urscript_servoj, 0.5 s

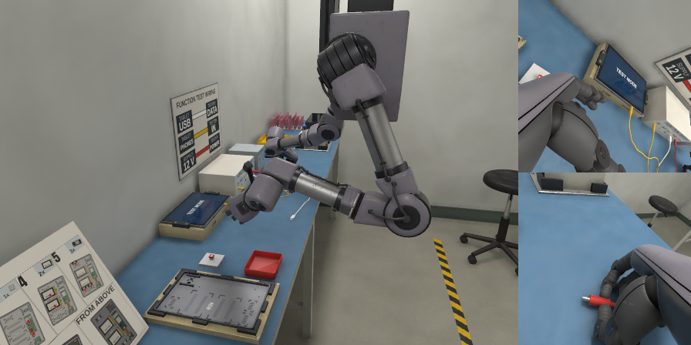R joints 11 29 55 -6 -79 137, 369 -654 798, 25 -16 -96, -75 -66 -8, 0, tips 15 35 108, 22 55 109, 5 44 65, -12 41 58, -27 39 53. L joints -32 11 138 52 -63 63, 311 121 985, 4 -97 -23, -81 -17 57, 96, tips 15 12 123, 26 -105 124, 5 -106 125, -16 -106 122, -40 -102 103. Torso joints 546. Base. Camera -16 1079 1440, 27 -90 -35, -96 -28 -3
servoj([0.1925, 0.5114, 0.9647, -0.0983, -1.3821, 2.3949]) # right
rq_move(255) # right
set_thumb([0.015, 0.035, 0.108]) # right
set_index([0.022, 0.055, 0.109]) # right
set_middle([0.005, 0.044, 0.065]) # right
set_ring([-0.012, 0.041, 0.058]) # right
set_little([-0.027, 0.039, 0.053]) # right
servoj([-0.5518, 0.2003, 2.4005, 0.8990, -1.0978, 1.1016]) # left
rq_move(0) # left
set_thumb([0.015, 0.012, 0.123]) # left
set_index([0.026, -0.105, 0.124]) # left
set_middle([0.005, -0.106, 0.125]) # left
set_ring([-0.016, -0.106, 0.122]) # left
set_little([-0.040, -0.102, 0.103]) # left
set_torso([0.546])
set_base([0.000, 0.000, 0.0000])

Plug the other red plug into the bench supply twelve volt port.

servoj([0.1271, 0.5733, 1.1733, -0.0270, -1.5338, 2.3854]) # right
set_thumb([0.016, 0.037, 0.106]) # right
set_index([0.022, 0.053, 0.108]) # right
set_middle([0.005, 0.045, 0.064]) # right
set_ring([-0.012, 0.042, 0.058]) # right
set_little([-0.027, 0.040, 0.051]) # right
servoj([-0.5516, 0.1993, 2.4007, 0.8985, -1.0985, 1.1013]) # left
set_base([0.000, 0.000, 0.0001])
